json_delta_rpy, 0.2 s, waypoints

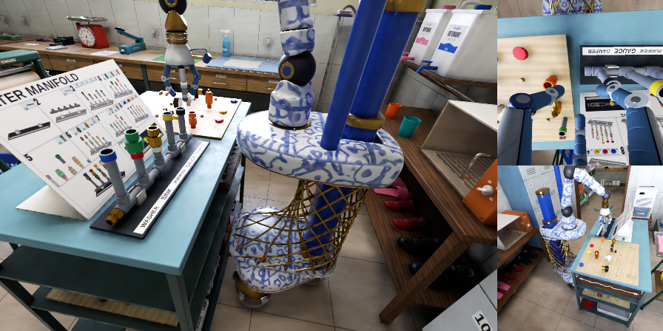R 415 39 980, -1 1 -100, 54 84 0, 56, tips 0 -36 147, 31 18 146, -31 18 146. Base. Camera 99 754 1235, 9 -81 -58, -99 -16 6

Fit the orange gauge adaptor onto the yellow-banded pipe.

{"arm": {"position": {"x": 4.7, "y": -41.0, "z": -27.2}, "rotation": {"roll": -0.4, "pitch": -0.2, "yaw": 0.0}, "thumb": {"thumb_x": 0.0, "thumb_y": -0.1, "thumb_z": 0.0}, "index": {"index_x": 0.2, "index_y": 0.0, "index_z": 0.0}, "middle": {"middle_x": 0.7, "middle_y": -0.3, "middle_z": -0.4}}, "base": {"forward": 0.1, "left": 0.1, "turn_left": 0.0}}
